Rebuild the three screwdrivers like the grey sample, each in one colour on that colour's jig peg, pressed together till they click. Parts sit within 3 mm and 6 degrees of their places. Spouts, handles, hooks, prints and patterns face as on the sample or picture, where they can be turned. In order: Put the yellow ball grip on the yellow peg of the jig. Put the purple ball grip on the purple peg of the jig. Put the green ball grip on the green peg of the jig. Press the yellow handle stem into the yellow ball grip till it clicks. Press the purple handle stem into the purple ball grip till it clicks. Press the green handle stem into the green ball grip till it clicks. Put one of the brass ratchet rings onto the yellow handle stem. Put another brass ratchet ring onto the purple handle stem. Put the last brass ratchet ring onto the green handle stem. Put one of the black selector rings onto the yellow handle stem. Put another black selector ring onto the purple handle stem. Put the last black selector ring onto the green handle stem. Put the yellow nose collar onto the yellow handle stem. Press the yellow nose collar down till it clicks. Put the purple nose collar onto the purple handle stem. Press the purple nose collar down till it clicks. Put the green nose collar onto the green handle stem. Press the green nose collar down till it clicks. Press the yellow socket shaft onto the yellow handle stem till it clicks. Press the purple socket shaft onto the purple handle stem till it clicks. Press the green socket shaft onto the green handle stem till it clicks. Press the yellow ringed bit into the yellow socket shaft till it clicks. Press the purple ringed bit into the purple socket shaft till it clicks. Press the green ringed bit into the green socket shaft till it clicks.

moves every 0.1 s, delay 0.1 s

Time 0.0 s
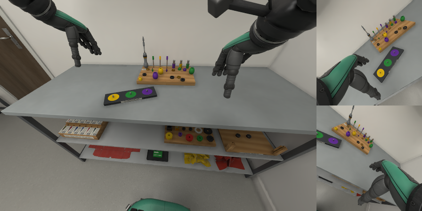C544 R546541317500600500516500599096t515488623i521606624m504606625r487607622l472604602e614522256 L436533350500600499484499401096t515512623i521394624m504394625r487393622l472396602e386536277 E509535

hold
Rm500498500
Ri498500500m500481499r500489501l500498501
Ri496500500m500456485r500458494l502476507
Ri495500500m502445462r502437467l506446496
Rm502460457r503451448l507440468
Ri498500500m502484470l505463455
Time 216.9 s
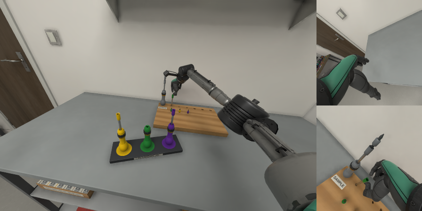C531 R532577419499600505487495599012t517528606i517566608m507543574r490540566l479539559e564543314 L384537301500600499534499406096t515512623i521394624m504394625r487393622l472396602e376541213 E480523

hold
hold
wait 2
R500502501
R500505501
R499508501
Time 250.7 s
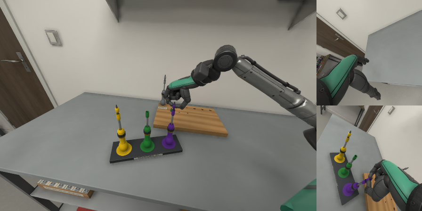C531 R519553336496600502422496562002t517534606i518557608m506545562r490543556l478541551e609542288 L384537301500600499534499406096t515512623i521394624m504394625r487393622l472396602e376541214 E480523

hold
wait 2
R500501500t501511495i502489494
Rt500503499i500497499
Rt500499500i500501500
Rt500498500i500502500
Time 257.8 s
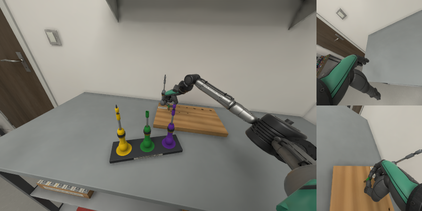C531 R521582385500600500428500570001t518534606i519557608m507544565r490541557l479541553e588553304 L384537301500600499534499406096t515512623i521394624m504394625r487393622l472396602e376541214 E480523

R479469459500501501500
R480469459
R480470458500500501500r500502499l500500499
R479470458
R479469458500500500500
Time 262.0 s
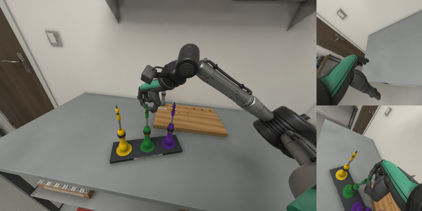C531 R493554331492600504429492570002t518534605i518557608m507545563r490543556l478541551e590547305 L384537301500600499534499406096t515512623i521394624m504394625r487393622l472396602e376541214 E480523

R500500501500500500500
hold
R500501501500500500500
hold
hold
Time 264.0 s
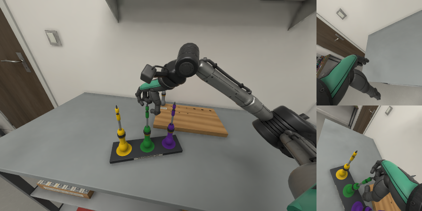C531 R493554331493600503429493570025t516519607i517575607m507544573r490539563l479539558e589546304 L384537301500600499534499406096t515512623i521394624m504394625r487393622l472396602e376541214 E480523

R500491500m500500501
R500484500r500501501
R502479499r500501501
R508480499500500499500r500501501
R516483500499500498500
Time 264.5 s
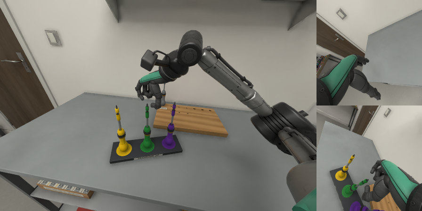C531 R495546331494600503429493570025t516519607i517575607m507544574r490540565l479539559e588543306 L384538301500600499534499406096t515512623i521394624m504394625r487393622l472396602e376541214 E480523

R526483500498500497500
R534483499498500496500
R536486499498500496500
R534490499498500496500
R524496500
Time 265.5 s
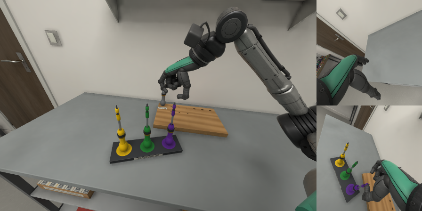C531 R515539330501600499429501571025t516519607i517575607m507544574r490540566l479539559e599540298 L384538301500600499534499406096t515512623i521394624m504394625r487393622l472396602e376541213 E480523

hold
hold
hold
hold
hold
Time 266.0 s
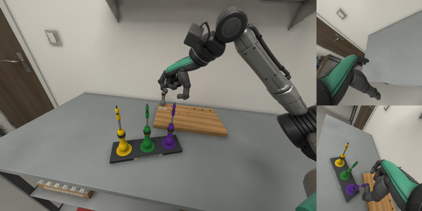C531 R515539330501600499429501571025t516519607i517575607m507544574r490540566l479539559e599540299 L384537301500600499534499406096t515512623i521394624m504394625r487393622l472396602e376541214 E480523

done
